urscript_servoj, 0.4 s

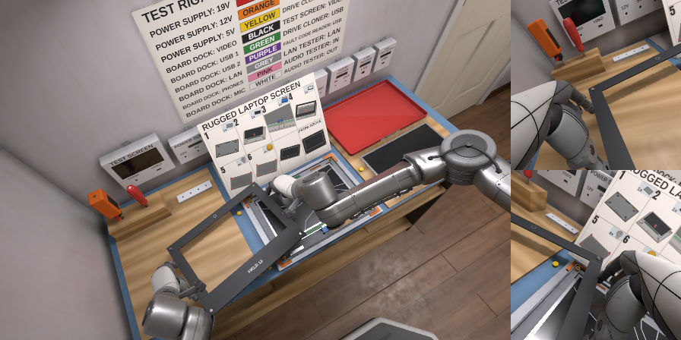R joints 80 22 -86 88 43 -62 93, 698 127 872, -2 16 -99, 99 13 0, 69, tips 9 -10 132, 17 103 136, 7 47 80, -11 43 71. L joints 24 80 -37 110 50 -50 64, 627 480 872, 4 -17 -98, -97 -26 0, 67, tips 9 9 133, 17 -102 137, 6 -47 80, -11 -44 71. Torso joints 679. Base. Camera 335 300 1726, 51 -17 -85, -46 -88 -10
servoj([1.3939, 0.3844, -1.5083, 1.5433, 0.7533, -1.0804, 1.6240]) # right
rq_move(85) # right
set_thumb([0.009, -0.010, 0.132]) # right
set_index([0.017, 0.103, 0.136]) # right
set_middle([0.007, 0.047, 0.080]) # right
set_ring([-0.011, 0.043, 0.071]) # right
servoj([0.4231, 1.3991, -0.6532, 1.9214, 0.8744, -0.8742, 1.1124]) # left
rq_move(90) # left
set_thumb([0.009, 0.009, 0.133]) # left
set_index([0.017, -0.102, 0.137]) # left
set_middle([0.006, -0.047, 0.080]) # left
set_ring([-0.011, -0.044, 0.071]) # left
set_torso([0.679])
set_base([0.000, 0.000, 0.0000])

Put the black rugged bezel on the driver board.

servoj([1.4559, 0.1282, -1.4999, 1.2295, 0.8282, -1.0190, 1.5062]) # right
rq_move(122) # right
set_thumb([0.009, -0.005, 0.133]) # right
set_index([0.020, 0.101, 0.137]) # right
servoj([0.3592, 1.4881, -0.6283, 1.8028, 0.9952, -0.7548, 0.9992]) # left
rq_move(95) # left
set_thumb([0.009, 0.008, 0.133]) # left
set_index([0.021, -0.100, 0.137]) # left
set_base([0.000, 0.000, -0.0001])
